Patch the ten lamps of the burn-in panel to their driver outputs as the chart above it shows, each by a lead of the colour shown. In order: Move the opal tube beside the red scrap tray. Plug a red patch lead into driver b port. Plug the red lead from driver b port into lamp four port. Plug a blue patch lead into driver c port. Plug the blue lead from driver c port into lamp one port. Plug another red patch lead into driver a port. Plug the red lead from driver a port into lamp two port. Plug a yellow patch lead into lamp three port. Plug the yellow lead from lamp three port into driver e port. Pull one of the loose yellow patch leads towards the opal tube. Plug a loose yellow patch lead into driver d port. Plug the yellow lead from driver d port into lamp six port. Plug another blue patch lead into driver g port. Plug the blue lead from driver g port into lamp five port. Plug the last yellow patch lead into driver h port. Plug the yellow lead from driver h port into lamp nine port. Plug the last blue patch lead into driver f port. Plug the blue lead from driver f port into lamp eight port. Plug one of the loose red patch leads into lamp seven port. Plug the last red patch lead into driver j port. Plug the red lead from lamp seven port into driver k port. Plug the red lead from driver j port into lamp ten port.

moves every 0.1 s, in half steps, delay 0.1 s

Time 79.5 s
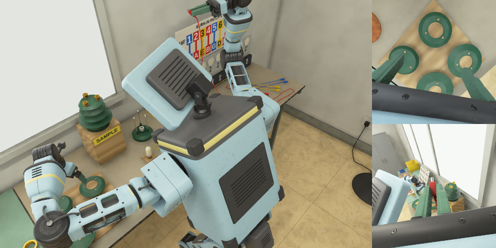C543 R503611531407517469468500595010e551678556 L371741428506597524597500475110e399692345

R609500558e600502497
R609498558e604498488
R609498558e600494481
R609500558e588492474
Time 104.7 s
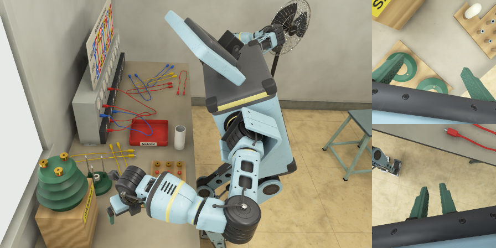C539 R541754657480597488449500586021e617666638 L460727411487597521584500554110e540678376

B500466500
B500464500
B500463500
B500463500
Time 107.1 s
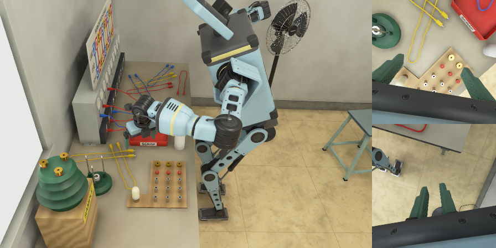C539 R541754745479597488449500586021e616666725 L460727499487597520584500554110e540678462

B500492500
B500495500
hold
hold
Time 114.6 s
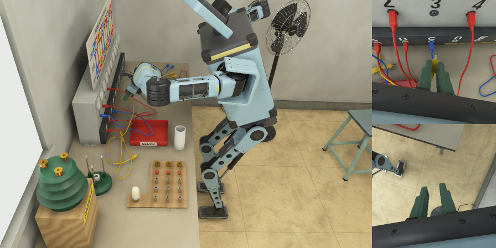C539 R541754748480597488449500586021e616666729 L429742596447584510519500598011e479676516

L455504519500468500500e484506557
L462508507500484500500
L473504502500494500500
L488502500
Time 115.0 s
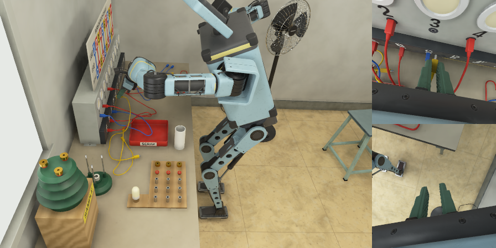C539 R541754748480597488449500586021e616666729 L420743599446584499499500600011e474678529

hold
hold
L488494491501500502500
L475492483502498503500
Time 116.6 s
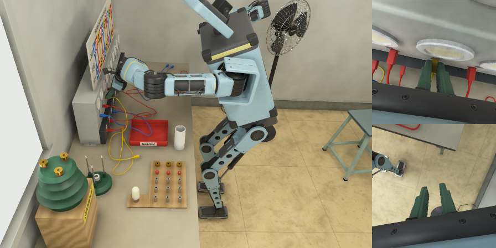C539 R541754748479597488449500586021e616666729 L407742596446584499497500600011e474679532

hold
hold
L497500502
L504500502
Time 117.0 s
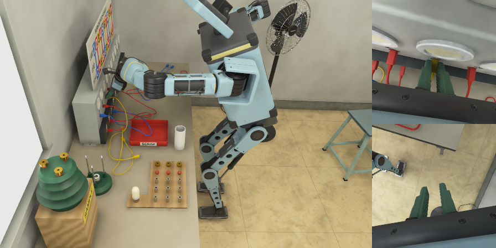C539 R541754748479597488449500586021e616666729 L407742596446584499497500600011e474679532

hold
hold
hold
L504500502500500500515
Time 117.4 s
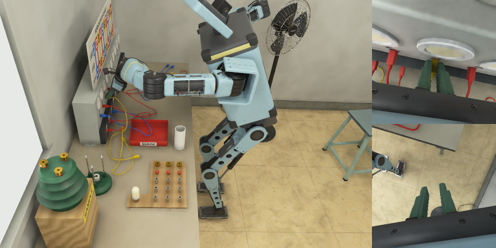C539 R541754748480597488449500586021e616666729 L407742595444583499497499600011e474679531

L504500502500500500511
hold
hold
L512490500
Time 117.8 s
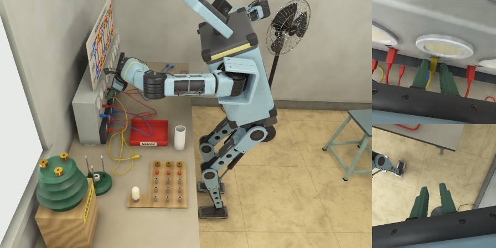C539 R541754748480597488449500586021e616666729 L408742596444583499497499600022e474679531

L531474500
L551462494500510500500
L566458485499526498500e520466438
L565472469501540497500e529474418
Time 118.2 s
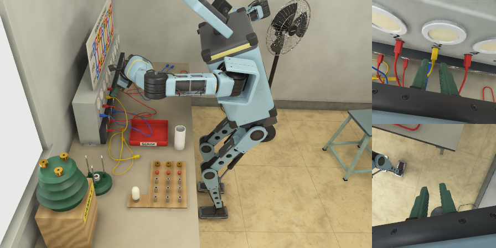C539 R541754748480597488449500586021e616666729 L414737596444583501500499600022e475676527

L553496453501550497500e540490402
L541516444500554496500
L533520444501556497500
L533524447501558497500
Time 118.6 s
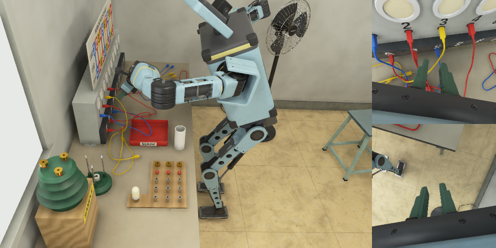C539 R541754748479597488449500586021e616666729 L427735585450584522540499592022e484673507

L529522449499558498500
L528520450499556498500
L527520453499556498500
L527520453499556498500
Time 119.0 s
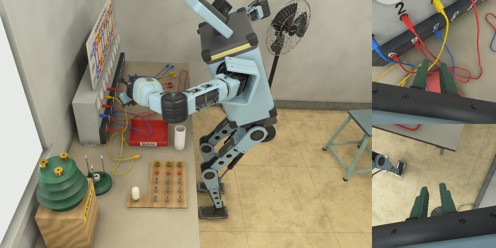C539 R541754748479597488449500586021e616666729 L434739574464584540574500567022e495676492

L527520453499556498500e532516468
L529518452500558500500e524516478
L530518453500558500500
L530518450499558498500
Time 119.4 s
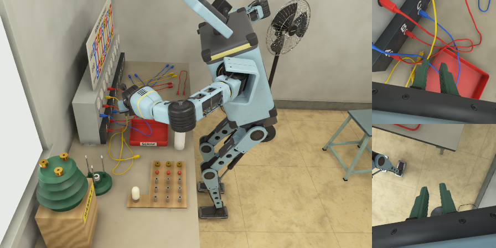C539 R541754748479597488449500586021e616666729 L440744563484585551595500530022e502680485

L529518449499558498500
L529520449500558500500
L529520449500558500500
L530520446498558501500e498506501
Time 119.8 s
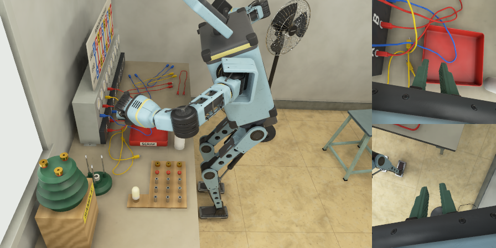C539 R541754748480597488449500586021e616666729 L446747554505585552600499492022e505685482

L531520443498558501500e497500502
L529520440500558500500
L526522436500556500500
L524526433498556501500
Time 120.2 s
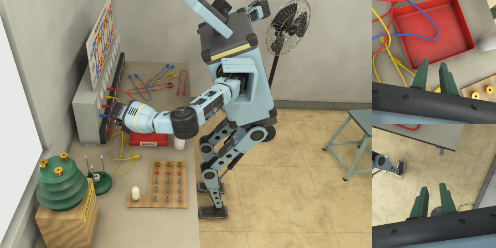C539 R541754748480597488449500586021e616667728 L453752541526586545587500450022e504686483

L518530430499556503500
L502534435501552502500
L480536449500544500500e468510532
L467532469498534501500e459508540
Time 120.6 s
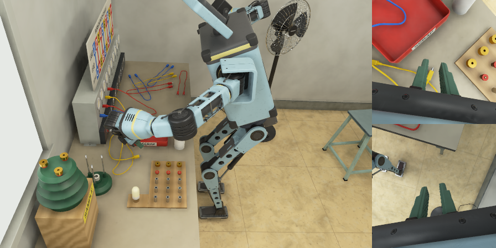C539 R541754748479597488449500586021e616667728 L456758526541586531560501420022e503689484

L464524487498518501500
L474516495498506501500
L486504500
hold
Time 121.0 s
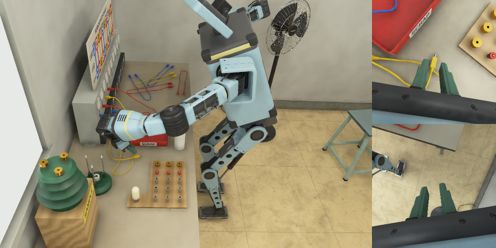C539 R541754748480597488449500586021e616666729 L449764522545586523546500411022e495692491

hold
L506510501500502500497
L510520501500504500500
L512528500500506500500
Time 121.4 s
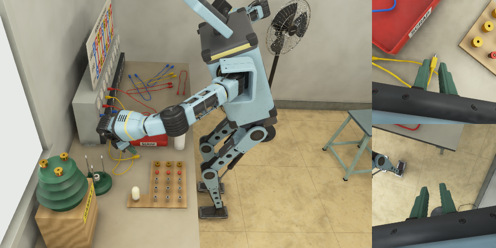C539 R541754748480597488449500586021e616666729 L450765522545586523545500411019e495692492

L510530501500508500500
L506530501
L503526501
L500516500
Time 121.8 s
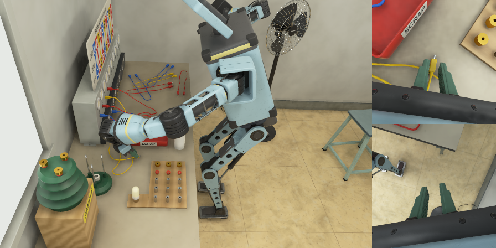C539 R541754748480597488449500586021e616666729 L452772522546586521541500409019e495695492

L500510500
hold
L500502500
hold
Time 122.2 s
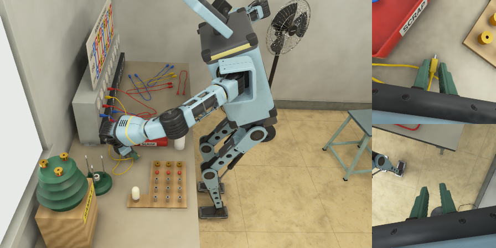C539 R541754748480597488449500586021e616666729 L452774522546586521541500409019e495696493

hold
L500500500498500501481
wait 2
L500500500
hold
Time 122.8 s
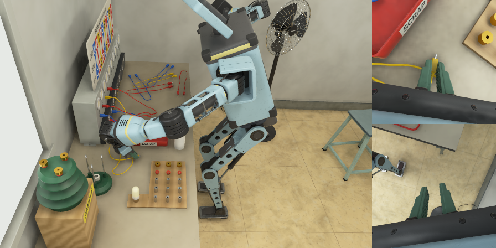C539 R541754748480597488449500586021e616666729 L452774522545587520541499409011e495696493

hold
L506474501502498499500
L513446502502492499500e521468473
L533420503500478500500e542454450
L551410511500466500500e564454437
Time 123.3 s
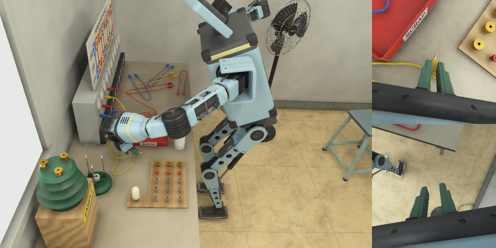C539 R541754748480597488449500586021e616666729 L454766522544587523546500411011e497693490

L558420540502460499500e564462444
L556440571501458497500
L545462595501456497500
L532478605502452499500
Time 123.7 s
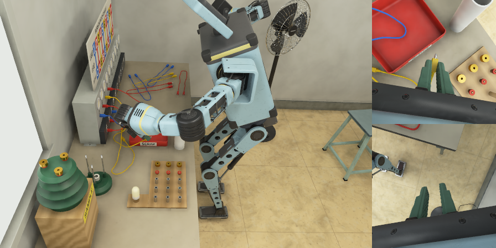C539 R541754748480597488449500586021e616667728 L465752531537587533567500426011e510685478

L527490608502450499500
L524492607502450499500e497496502
L523494606502450499500e490494506
L521494602502450499500e485498510
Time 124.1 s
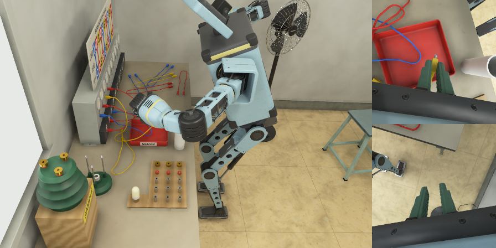C539 R541754748480597488449500586021e616667728 L471748557521586546591500459011e512684477

L521496598502450499500e478496514
L518496593500450500500e467494523
L516496587501454502500e460492530
L517496581501458502500e456498535
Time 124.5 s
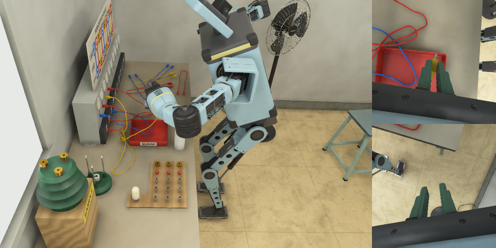C539 R541754748480597488449500586021e616666729 L475747575505586551600499491011e507683481

L515494578502458499500e454520540
L515494580502456499500e450548552
L511494582501454502500e445570567
L497492589501450502500e438570590
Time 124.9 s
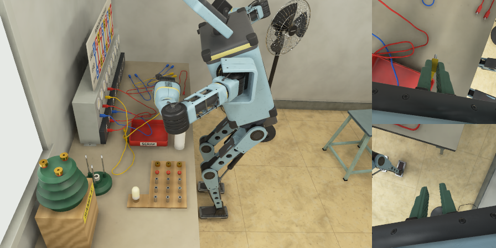C539 R541754748480597488449500586021e616666729 L479745595486586550596500527011e496688490

L480490593503446501500e435548608
L457490586501446502500
L438490574501448502500
L422490565501448502500
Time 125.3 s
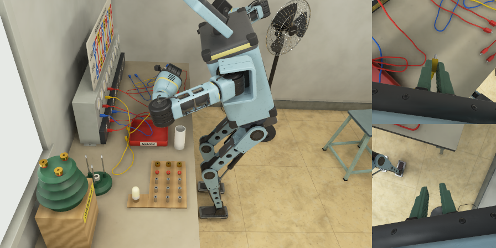C539 R541754748480597488449500586021e616666729 L472743614467585542578500562011e482698512

L414490556501448502500
L408490553501450502500e477494587
L405492552501452502500e482488589
L404500550500452500500e489494592
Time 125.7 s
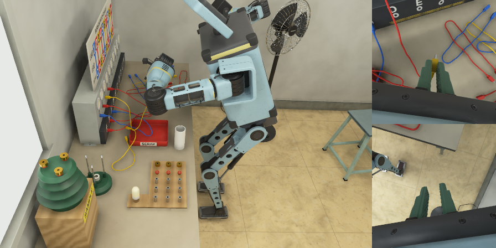C539 R541754748480597488449500586021e616666729 L455741625455584529553499585011e475699533

L405514547499454503500e496502592
L410544537499456503500e503516585
L420568524501458502500e511528575
L440580509501466502500e517534558
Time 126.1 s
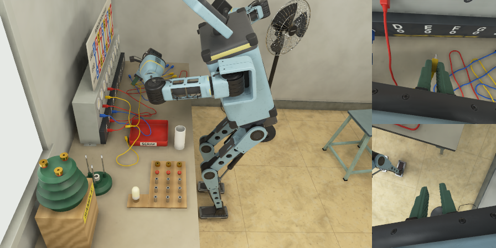C539 R541754748480597488449500586021e616666729 L433747636447584509517500599011e474700553

L458578500499474503500e516534542
L472562496501484502500e511528526
L481542495500494500500
L489518497
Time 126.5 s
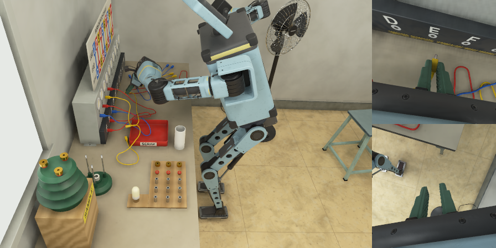C539 R541754748480597488449500586021e616667728 L425761637446584500500499600011e478707564

hold
hold
hold
L499502498
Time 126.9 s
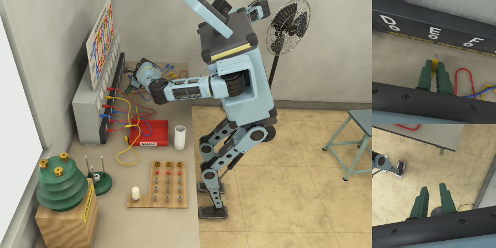C539 R541754748480597488449500586021e616666728 L424764636446584500500500600011e478708564

hold
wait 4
L489502493500496500500
L477506486
L473506486501496502500
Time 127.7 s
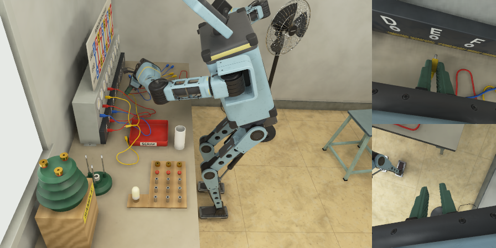C539 R541754748480597488449500586021e616666728 L422764636446584499499500600011e478708564

L473502491
L477500498
L481500500
L485500502
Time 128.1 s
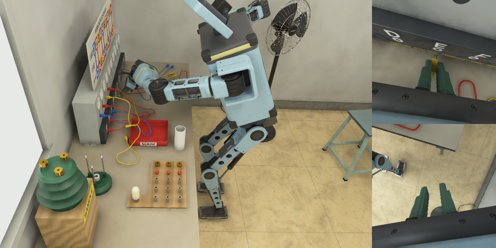C539 R541754748480597488449500586021e616666728 L417765633445584499497499600011e478708565

L485500502
L484500501
L482500502
L481500500
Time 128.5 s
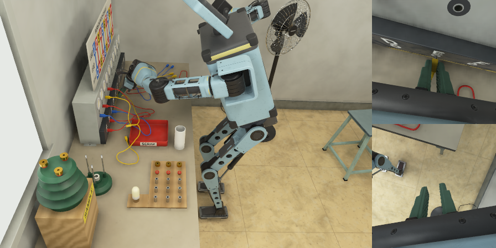C539 R541754748479597488449500586021e616666728 L414765633445584498497500600011e478708567

L479500501
hold
hold
L496502500
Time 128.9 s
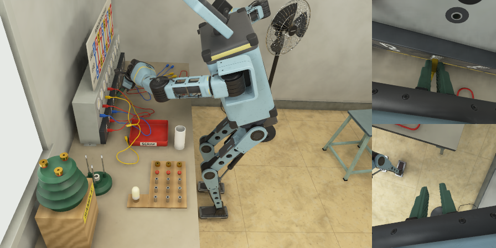C539 R541754748479597488449500586021e616666728 L412765633446584498497500600011e479708568

L503502501
hold
L503500501
hold
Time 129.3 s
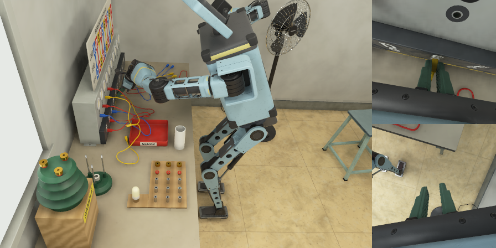C539 R541754748480597488449500586021e616666728 L413765633445583499497500600011e478708567

hold
L503500501499500498514
L503500501499500498511
L503500501
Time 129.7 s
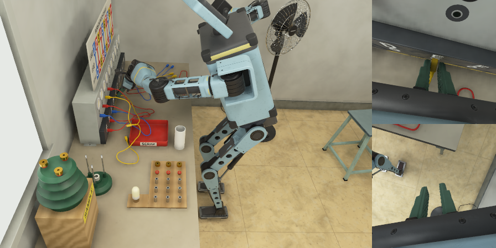C539 R541754748480597488449500586021e616666728 L413765633445584498497500600022e479708567

hold
L504498500
L521484499e493490485
L542464500e490484473
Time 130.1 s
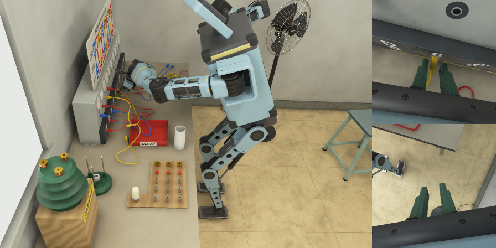C539 R541754748480597488449500586021e616666728 L414764634445584498497500600022e479708567

L566442499499508498500e486478459
L582428496500518496500e483474447
L578434466499526494500e484474418
L561448431499532491500e489478391
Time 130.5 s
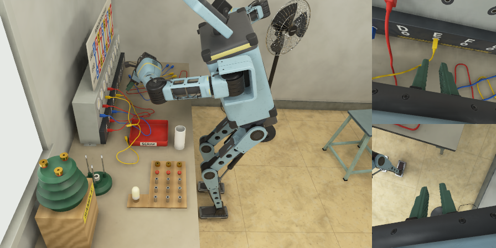C539 R541754748480597488449500586021e616666729 L429751633447584504506500600022e476703558

L540472405498536489500e500484371
L519490390496538490500e513488362
L509500386496540490500e528490363
L506504385496542490500e539488370
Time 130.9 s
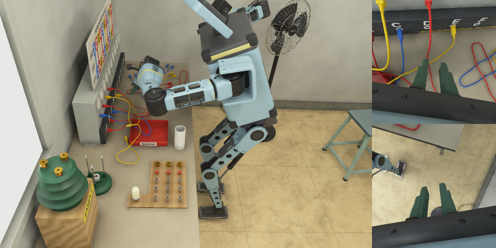C539 R541754748479597488449500586021e616666728 L437746612454588516533500594022e476700532

L506506385496542490500e547486379
L506506385496542490500e552484390
L506504385495540492500
L505502384495540492500
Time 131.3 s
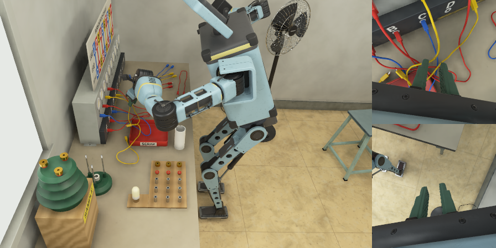C539 R541754748480597488449500586021e616666729 L439747586467591526561500579022e486697505

L507502383493538493500
L507504383494536494500
L505504394495530496500e553486448
L503504411496522498500e544484461
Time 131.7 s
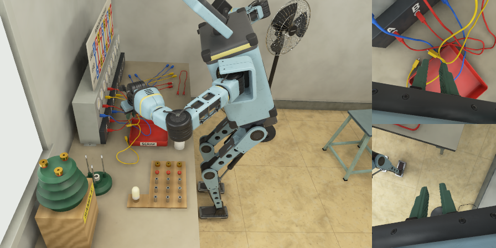C539 R541754748479597488449500586021e616666728 L441747561479593529580500560022e500694487

L502502435496516498500
L501502457499510498500
L501502478499504498500
hold
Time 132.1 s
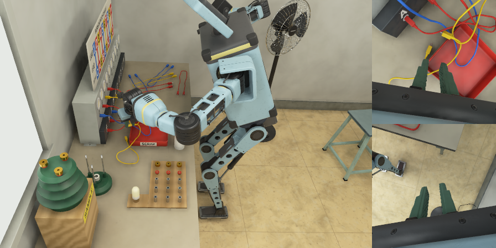C539 R541754748480597488449500586021e616666729 L441748548483594530586499551022e508692481

hold
hold
hold
L492506484497504499500
L484516463494510499500
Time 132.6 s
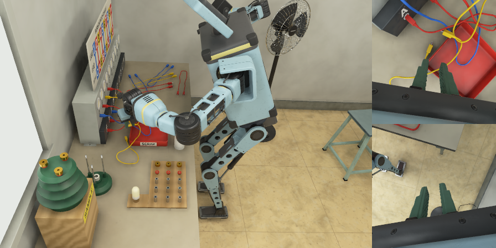C539 R541754748480597488449500586021e616666729 L441748548483594529586499551022e508692481

L477524444491516496500
L471530431487522494500
L468532426484524493500
L467532428484526493500
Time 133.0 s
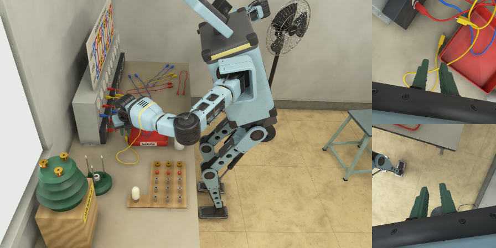C539 R541754748480597488449500586021e616666729 L437752536489596524592500540022e507693482

L470528434486522497500
L475524445489516497500
L483518457492512498500e491496508
L488512472496508500500
